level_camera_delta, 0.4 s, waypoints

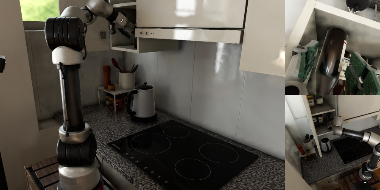R -52 41 1247, 63 56 53, -64 0 76, 64. Camera 587, 0 30 95, 100 0 0

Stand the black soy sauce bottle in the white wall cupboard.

R440491448500500500500
